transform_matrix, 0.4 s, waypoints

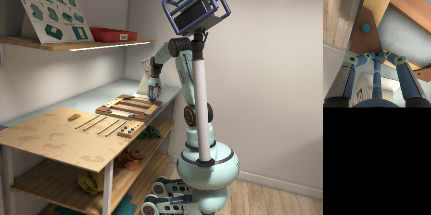R 338 -355 42, 0 0 -100, 100 -3 0, 11, tips 0 -14 147, 11 6 147, -12 7 147. Base. Camera -142 1296 534, 23 -92 -31, -95 -27 12
matrix: 0.026 1.000 0.001 0.338 1.000 -0.026 0.004 -0.355 0.004 0.001 -1.000 0.042; gripper: 0.011; thumb: 0.000 -0.014 0.147; index: 0.011 0.006 0.147; middle: -0.012 0.007 0.147
base: 0.000 0.000 0.000

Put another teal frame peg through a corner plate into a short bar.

matrix: 0.026 1.000 0.000 0.338 1.000 -0.026 0.004 -0.355 0.004 0.000 -1.000 0.040; gripper: 0.000; thumb: 0.000 -0.013 0.147; index: 0.008 0.005 0.146; middle: -0.010 0.006 0.146
